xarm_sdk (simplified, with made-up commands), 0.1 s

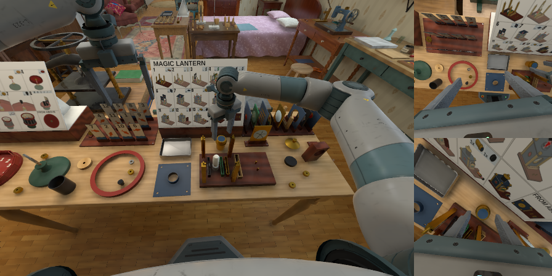R 588 -109 96, 0 0 -100, 46 -89 0, 72. L 583 219 309, 0 0 -100, 18 -98 0, 128. Base. Camera 134 -6 607, 65 -5 -76, -8 -100 0
right.set_servo_cartesian([587.6, -109.2, 96.0, -179.9, 0.2, 27.5])
right.set_gripper_position(479)
left.set_servo_cartesian([583.3, 218.9, 308.7, 179.7, -0.1, 10.3])
left.set_gripper_position(850)
base.move(0.0, 0.0, 0.0)

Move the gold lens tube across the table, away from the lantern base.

right.set_servo_cartesian([587.4, -109.1, 89.7, -180.0, -0.2, 27.4])
left.set_servo_cartesian([583.4, 219.0, 308.7, 179.8, -0.1, 10.3])
base.move(0.1, 0.0, 0.0)
